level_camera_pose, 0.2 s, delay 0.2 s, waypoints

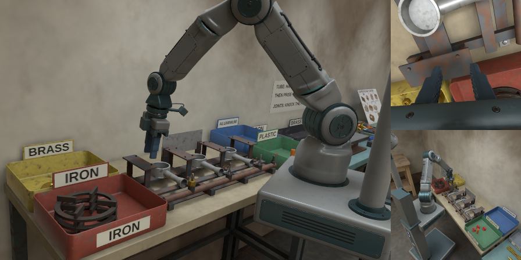R -112 357 1005, -10 99 3, 50 8 -87, 38. Base. Camera 470, 2 26 97, 100 -9 0
R472589501490599503550508413038 B500500500

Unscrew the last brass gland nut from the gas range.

R497589495496600501533502406038
